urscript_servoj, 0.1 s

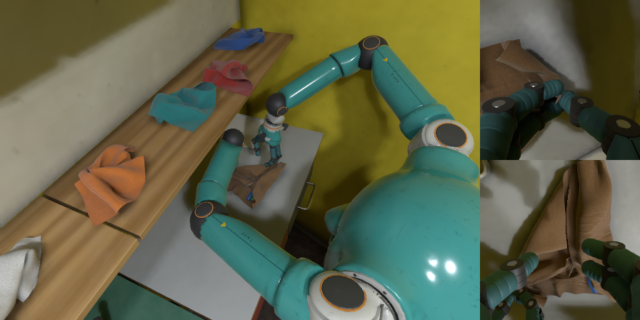R joints 116 62 -107 104 99 -55 -112, 517 -157 913, 16 11 -98, -98 11 -15, 40, tips 0 -29 146, 12 28 147, -12 28 147. L joints 93 21 -69 66 -122 74 67, 626 -45 865, 40 -7 -92, 92 4 39, 0, tips 0 7 147, 12 -5 147, -12 -5 148. Torso joints 453. Base. Camera 50 418 1659, 50 -49 -71, -75 -66 -7
servoj([2.0247, 1.0866, -1.8592, 1.8146, 1.7202, -0.9618, -1.9574]) # right
rq_move(174) # right
set_thumb([0.000, -0.029, 0.146]) # right
set_index([0.012, 0.028, 0.147]) # right
set_middle([-0.012, 0.028, 0.147]) # right
servoj([1.6182, 0.3619, -1.2059, 1.1441, -2.1243, 1.2921, 1.1774]) # left
rq_move(255) # left
set_thumb([0.000, 0.007, 0.147]) # left
set_index([0.012, -0.005, 0.147]) # left
set_middle([-0.012, -0.005, 0.148]) # left
set_torso([0.453])
set_base([0.000, 0.000, 0.0000])

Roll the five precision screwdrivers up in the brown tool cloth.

rq_move(173) # right
servoj([1.6073, 0.3403, -1.2140, 1.0905, -2.1328, 1.2586, 1.1538]) # left
set_thumb([0.000, -0.003, 0.142]) # left
set_index([0.012, 0.002, 0.144]) # left
set_middle([-0.012, 0.005, 0.144]) # left
set_base([0.000, 0.000, 0.0001])
